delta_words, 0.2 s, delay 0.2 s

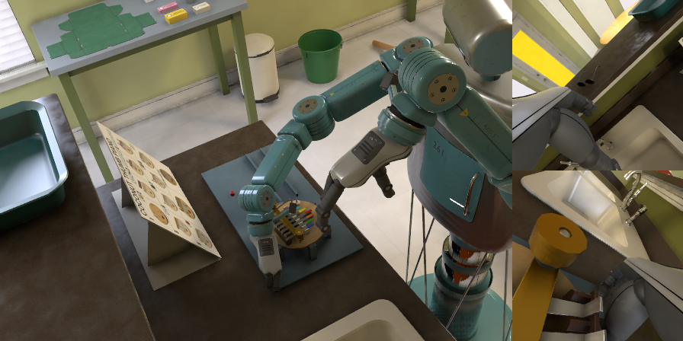R -96 1131 796, -1 100 0, 7 0 -100, 5, tips 18 32 106, 18 61 107, 6 44 72. L 74 612 552, 0 100 0, 89 0 45, 96, tips 15 12 123, 21 -106 124, 4 -106 125. Base. Camera 1137, -9 68 73, 99 13 0

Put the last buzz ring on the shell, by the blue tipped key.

R right 3 up 41 away 2 tipaway 0 close 5t500505498i501494498m500500495 L right 0 B500500500
